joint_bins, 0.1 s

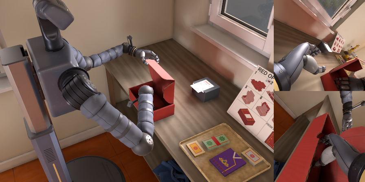R joints 34 30 -62 106 38 -53 -29, 484 -13 783, 42 -5 -91, 11 99 0, 90, tips 15 -6 124, 21 99 125, 4 99 125, -12 100 122, -27 97 106. L joints 29 23 -1 60 100 -71 -2, 621 216 892, -12 -97 -20, -99 12 1, 54, tips 15 -13 124, 21 -81 125, 4 -82 125, -12 -82 122, -28 -84 110. Torso joints 686. Base. Camera -63 -1022 1808, 33 71 -63, 89 -45 -5

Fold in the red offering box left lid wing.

126 127 127 123 128 133 126 237 128 128 128 128 128 128 128 128 128 128 128 128 128 128 128 129 128 128 125 128 128 127 143 128 128 128 128 128 128 128 128 128 128 128 128 128 128 128 128 128 128 128
